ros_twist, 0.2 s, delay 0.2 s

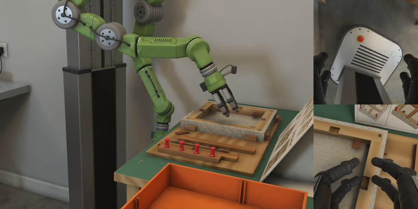R 534 82 923, 46 28 -84, 52 -85 0, 20, tips 18 -18 147, 18 18 147, -18 18 147, -18 -18 147. L 138 153 571, 6 -17 -98, 43 -89 18, 126, tips 18 74 147, 18 -74 147, -18 -74 147, -18 74 147. Base. Camera 1198 -1064 1308, -64 72 -28, 74 67 2

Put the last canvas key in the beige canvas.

right_twist: {linear: {x: -0.164, y: -0.170, z: 0.001}, angular: {x: 0.01, y: -0.03, z: 0.74}}
right_gripper: {position: 0.019}
right_thumb: {thumb_x: 0.000, thumb_y: 0.000, thumb_z: 0.000}
right_index: {index_x: 0.000, index_y: 0.000, index_z: 0.000}
right_middle: {middle_x: 0.000, middle_y: 0.000, middle_z: 0.000}
right_ring: {ring_x: 0.000, ring_y: 0.000, ring_z: 0.000}
left_twist: {linear: {x: 0.000, y: 0.000, z: 0.000}, angular: {x: 0.00, y: 0.00, z: 0.00}}
left_gripper: {position: 0.126}
left_thumb: {thumb_x: 0.000, thumb_y: 0.000, thumb_z: 0.000}
left_index: {index_x: 0.000, index_y: 0.000, index_z: 0.000}
left_middle: {middle_x: 0.000, middle_y: 0.000, middle_z: 0.000}
left_ring: {ring_x: 0.000, ring_y: 0.000, ring_z: 0.000}
cmd_vel: {linear: {x: 0.000, y: 0.000}, angular: {z: 0.00}}
